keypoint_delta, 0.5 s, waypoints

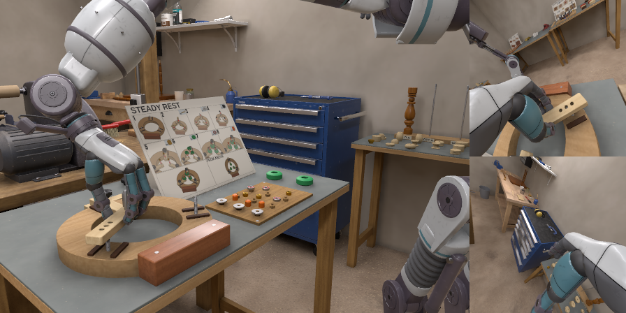R 533 -200 1515, 0 100 0, -5 0 100, 119, tips 21 -14 152, 30 130 154, 6 130 155. L -229 281 679, 2 100 -1, -99 2 15, 26, tips 22 -34 153, 34 -81 155, 9 -81 155. Base. Camera 373, 0 24 97, 100 0 0

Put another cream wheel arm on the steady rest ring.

R500500500 L500520500514499498485499502t501478493i498512497m499512496 B500500500
